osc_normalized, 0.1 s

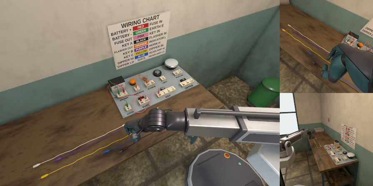R 398 646 182, -22 28 -93, 96 26 -15, 4, tips 18 31 104, 18 64 105, 7 36 86, -9 31 79, -18 32 71. Base. Camera 119 691 841, 61 -23 -76, -38 -92 -3

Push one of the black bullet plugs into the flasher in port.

[0.038, 0.020, 0.000, 0.003, 0.005, -0.046, 0.93, 0.000, 0.000, 0.000, 0.000, 0.000, 0.000, 0.000, 0.000, 0.000, 0.000, 0.000, 0.000, 0.000, 0.000, 0.000, 0.000, 0.000, 0.000]
